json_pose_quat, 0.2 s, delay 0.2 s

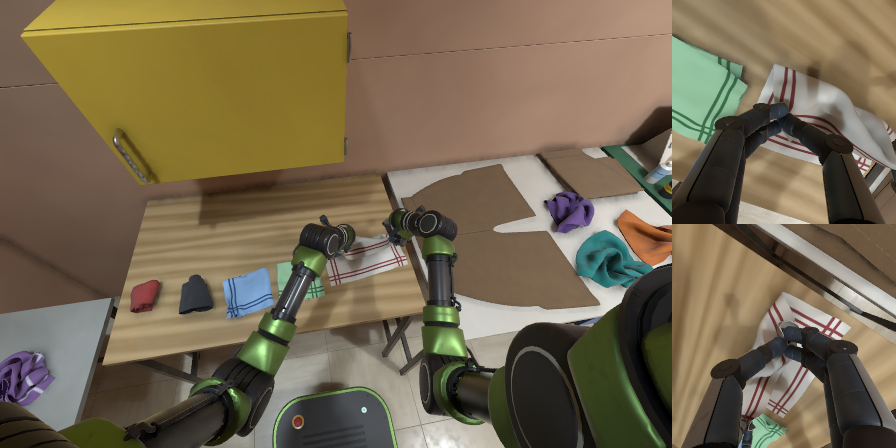R 586 -273 863, 27 4 -96, -78 -59 -24, 0, tips 0 -6 142, 12 8 145, -12 7 144. L 562 -84 862, 27 4 -96, 42 -90 8, 0, tips 0 3 143, 12 -4 144, -12 -7 146. Base. Head -9 54. Camera 105 -12 1654, 57 -9 -82, -15 -99 0
{"right": {"position": [0.586, -0.273, 0.863], "rotation": [0.077, -0.883, 0.449, -0.112], "gripper": 0.000, "thumb": [0.000, -0.006, 0.142], "index": [0.012, 0.008, 0.145], "middle": [-0.012, 0.007, 0.144]}, "left": {"position": [0.562, -0.084, 0.862], "rotation": [0.012, 0.966, 0.220, 0.136], "gripper": 0.000, "thumb": [0.000, 0.003, 0.143], "index": [0.012, -0.004, 0.144], "middle": [-0.012, -0.007, 0.146]}, "base": [0.000, 0.000, 0.000], "head": [-0.152, 0.951]}

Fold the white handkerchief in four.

{"right": {"position": [0.570, -0.274, 0.851], "rotation": [0.057, -0.878, 0.468, -0.077], "thumb": [0.000, 0.000, 0.140], "index": [0.012, 0.003, 0.142], "middle": [-0.012, 0.002, 0.142]}, "left": {"position": [0.543, -0.084, 0.850], "rotation": [0.010, 0.968, 0.230, 0.098], "thumb": [0.000, -0.003, 0.140], "index": [0.012, 0.000, 0.142], "middle": [-0.012, 0.000, 0.143]}, "head": [-0.152, 0.949]}
